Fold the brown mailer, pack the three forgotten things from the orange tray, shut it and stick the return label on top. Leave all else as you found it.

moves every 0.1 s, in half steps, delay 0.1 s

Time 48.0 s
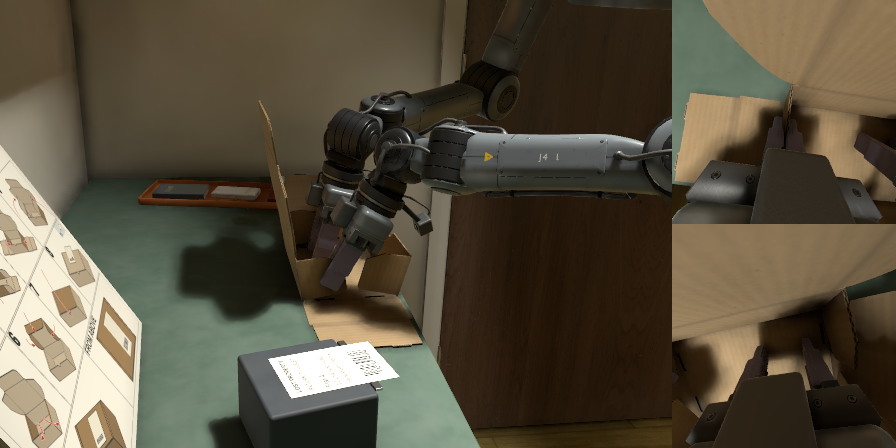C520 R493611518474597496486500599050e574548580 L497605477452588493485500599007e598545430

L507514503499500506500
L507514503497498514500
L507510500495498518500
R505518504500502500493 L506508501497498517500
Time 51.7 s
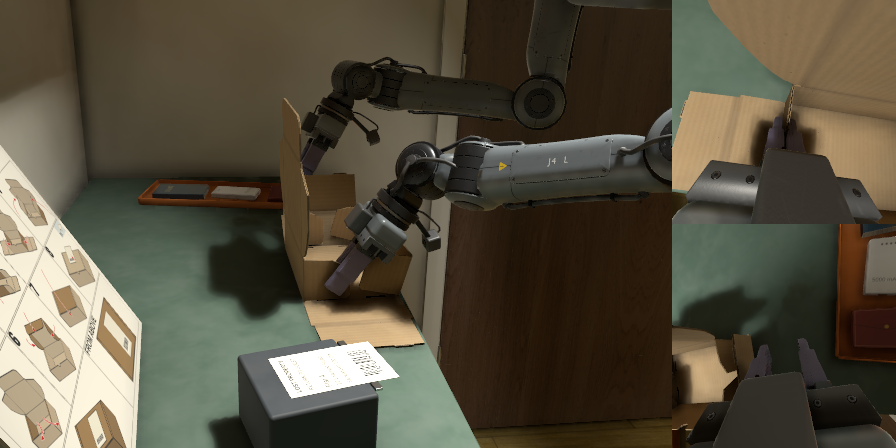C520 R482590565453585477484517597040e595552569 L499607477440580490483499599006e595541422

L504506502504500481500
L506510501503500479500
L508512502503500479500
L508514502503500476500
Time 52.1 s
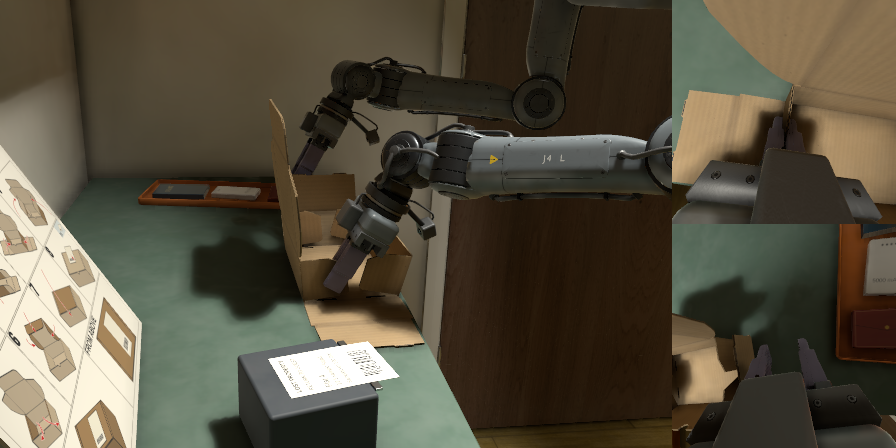C520 R482590565453585477484517597040e595552569 L498606477451587492483499599007e598545429

L508514502503500476500
L508514502503500479500
L508514502502500484500
hold
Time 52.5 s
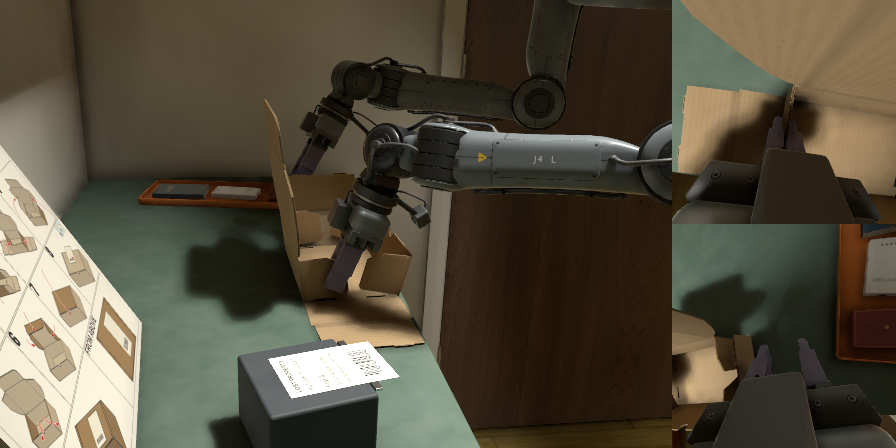C520 R482590565453585477484517597040e595552569 L499606478463593495483499598007e599548439

hold
hold
hold
R535504505503502493500
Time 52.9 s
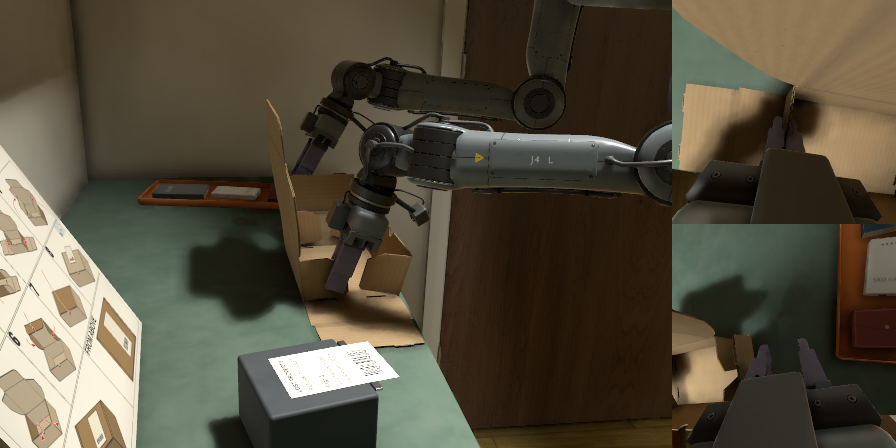C520 R482591565453585477484517597040e595552569 L499607478466594495482499598007e599549440

R573508508507506488500
R596510510509508484500
R603510510509508482500
R605512501511510480500
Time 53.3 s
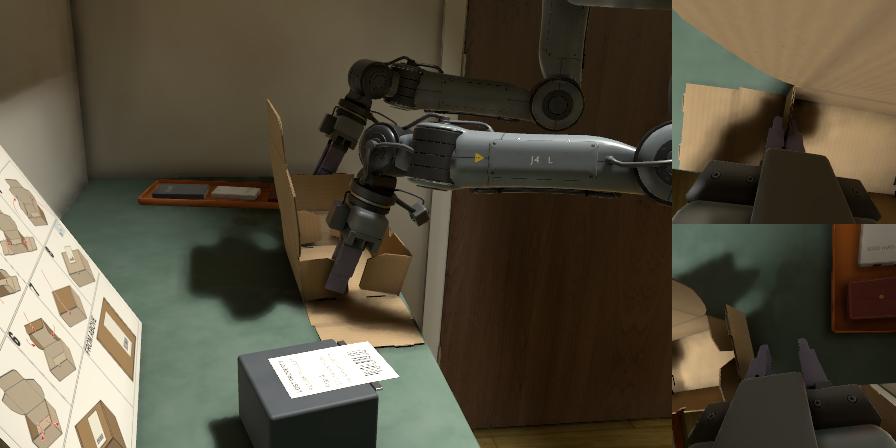C520 R496592566459589482488514598040e605552569 L499607478466594495482499598007e599549441

R605516491514512478500
R599516474516512477500
R588516455516512477500
R567514431511506488500
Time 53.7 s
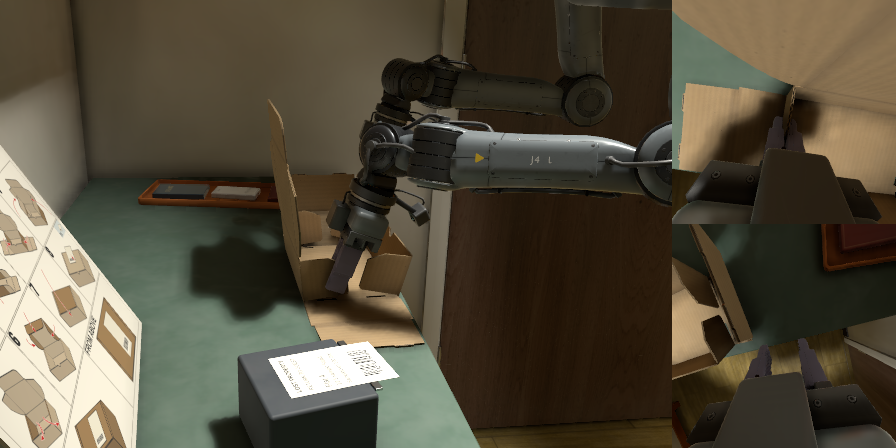C520 R518595564472596495499505600040e620551584 L500607478466594495482499598007e599549441

R541512411504496499500
R525510401499488503500
R515508398498486504500
R511508396499488506500
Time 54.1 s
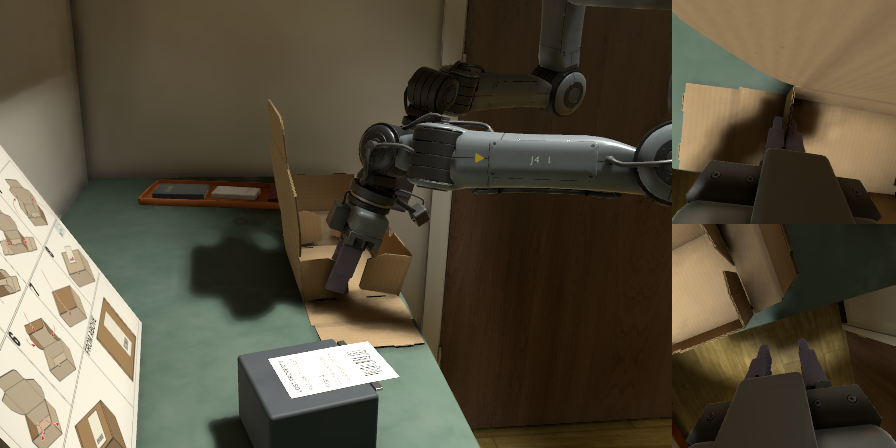C520 R529597546476597500498500600040e612549603 L500607478466594495482499598007e599549441

R507508403499488506500
R489506427498486508500
R469502451497484514500
R462502475498488511500
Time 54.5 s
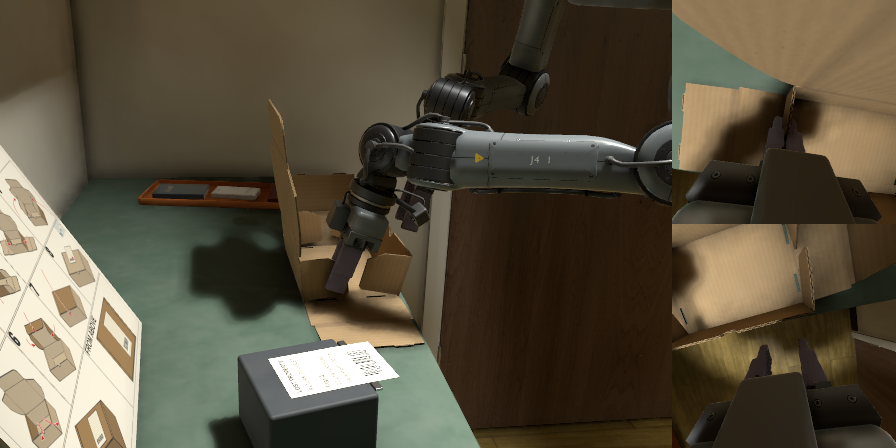C520 R530599526471596497488499599040e594549604 L500607478466594495483499598007e599549441

R466500489498494504500
R474500491498498501500
R482500498
R508498512499500503500
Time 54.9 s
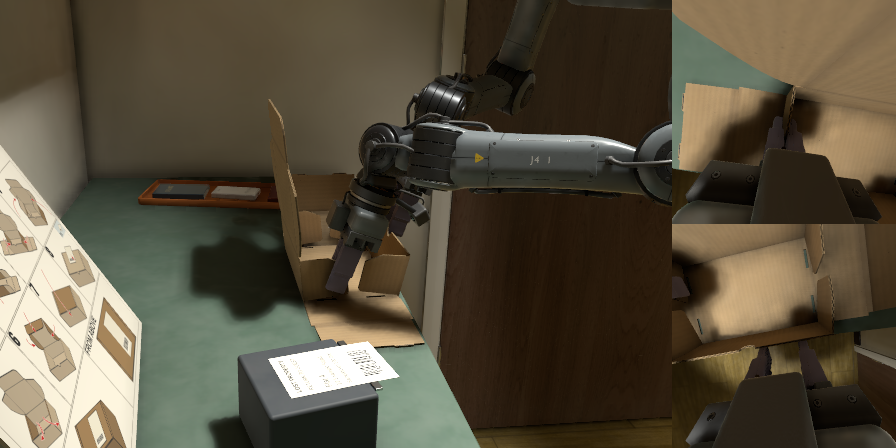C520 R523599522467594494483500598040e588549602 L500607478466594495482499598007e599549441

R537496526
R540496552499500503500
R525496572 L503508501500502500500
R507496589499500503500 L503508501498500511500
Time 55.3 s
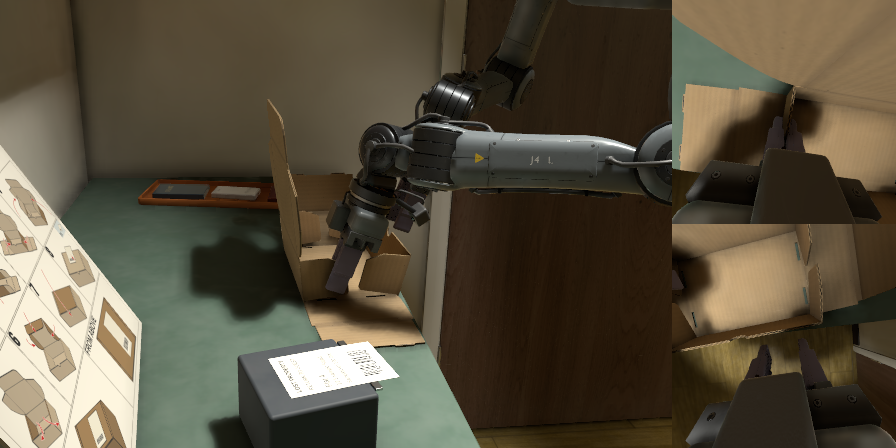C520 R528598527465593494483500598040e590546610 L500607478466594495483499598007e599549441

R497496592e566484544 L503506501497498521500
R491494593e576490523 L502504499498498516500
R484492593498500501500
R467490587497500502500
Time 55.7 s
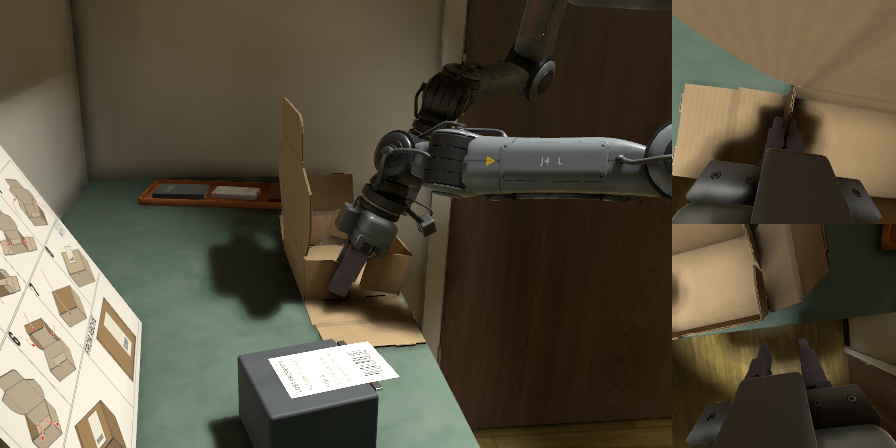C520 R528597548464593493482500598040e605543620 L500608477456590493482499598006e599546432

R451488577493500504500e549518445
R433486558487502506500e508526429
R416482540485502506500
R408484521486502507500
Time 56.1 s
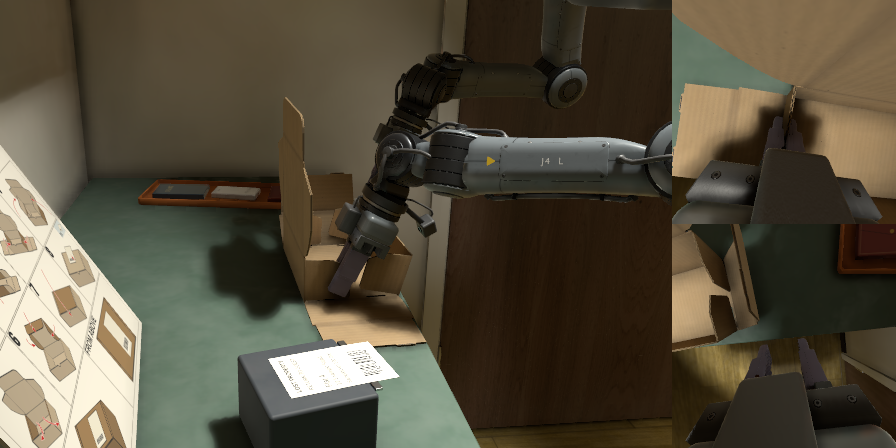C520 R518595564461591487482506598040e616547609 L500608478456590493482499598007e599546432

R405486509488502508500
R403490500492502506500
R405490492495500506500
R413492489495500506500
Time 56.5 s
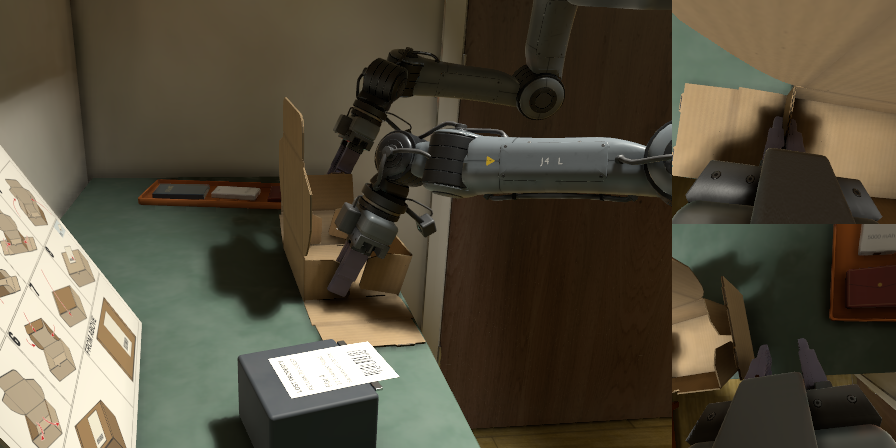C520 R497592567457588479483515597040e601550600 L500608478456590493482499598007e599546432

R429494492496502505500
R459496496498502504500
R487498499498500501500
hold
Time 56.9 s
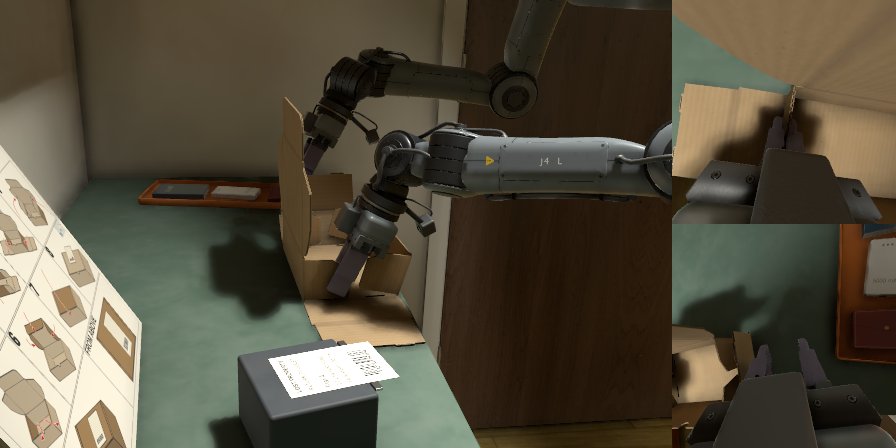C520 R482590565453585477483517597040e589550599 L500608478456590493482499598007e599546432

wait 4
L498500501
hold
hold
hold
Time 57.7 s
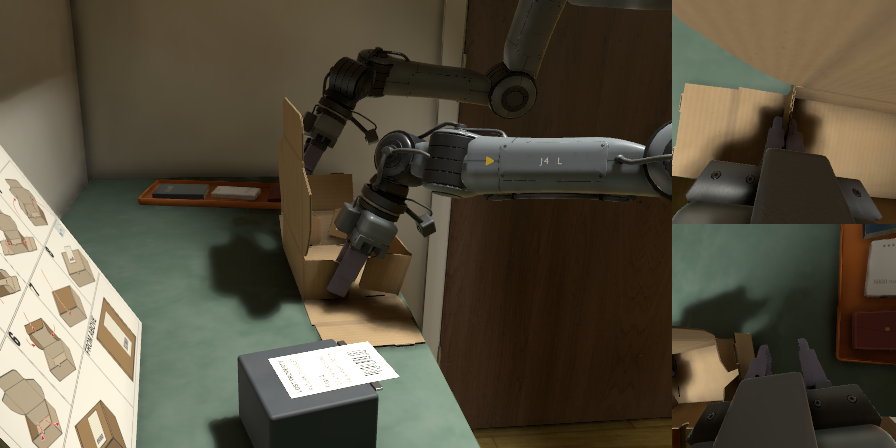C520 R482590565453585476483517597040e589550599 L500608478456590493482499598007e599546432

R497500471494500502500 L500500500499498503500
R496500440488498503500 L500502500499496503500
R501500427485498506500 L502502499
R505500429484502508503 L502502499
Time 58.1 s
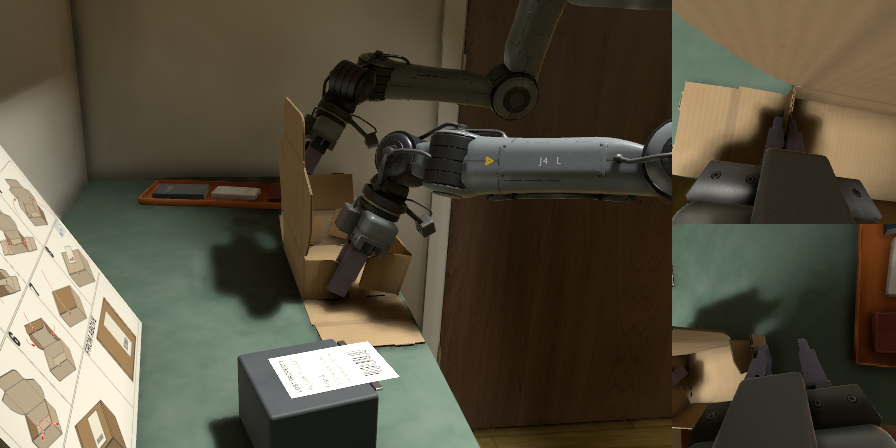C520 R481590556452583471481523596040e589550597 L500608478456589492480499598007e598546432

R510500433482504510500
R512500436482502510504
R514504442484502508500
R513506448486504507500
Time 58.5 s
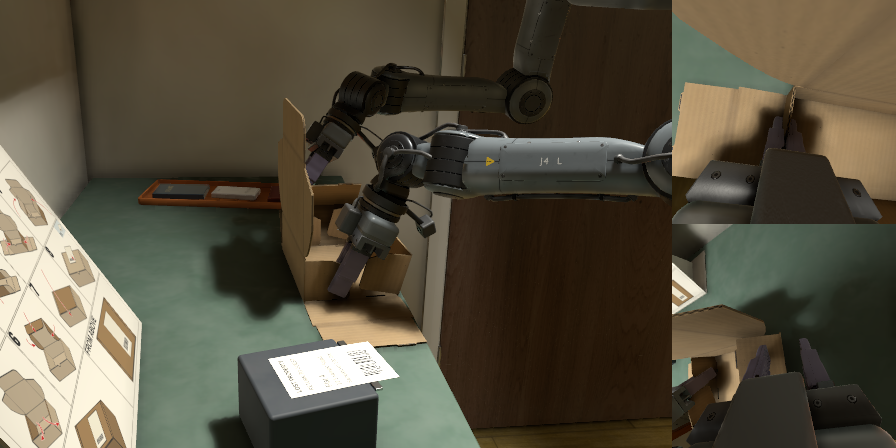C520 R483590542446575462481534592044e594552593 L500608478456589492480499598007e598546432

R512510453487504506500
R510512457489502502500
R510514462494500499500
R508514466
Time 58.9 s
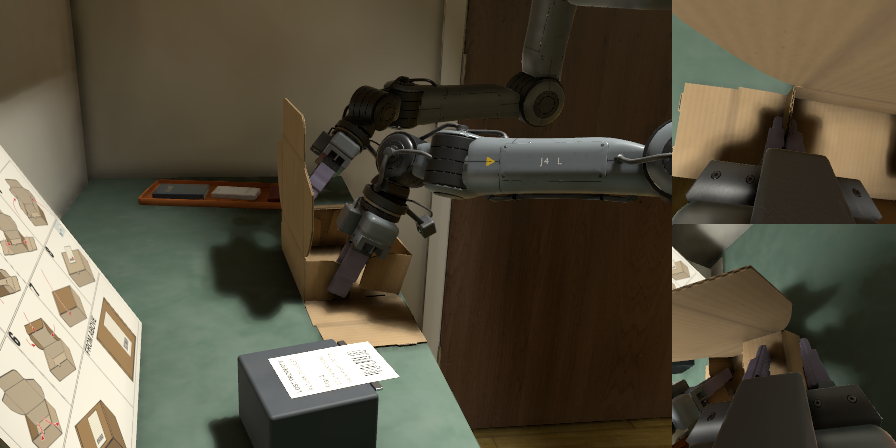C520 R485592532443569456483542589044e599552590 L500608478456589492480499598007e598546432

R505510479500498500503
R502504492
hold
hold
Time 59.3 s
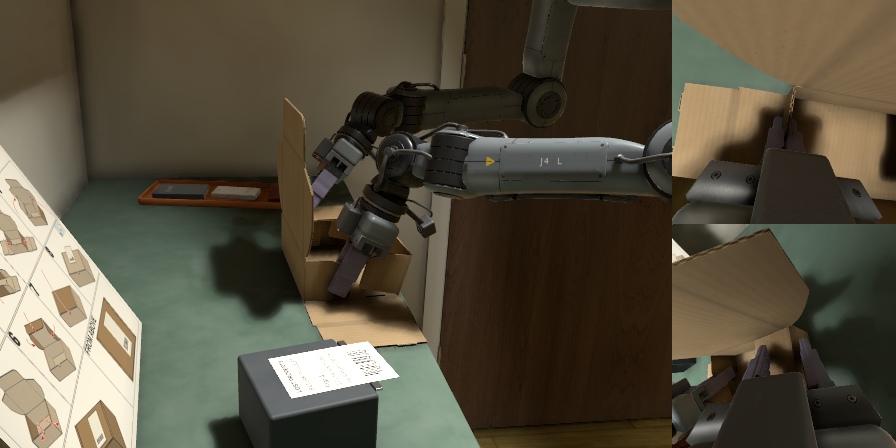C520 R486593528443569456482542589044e599552588 L500608478456589492480499598007e598546432

hold
R501502502
hold
hold
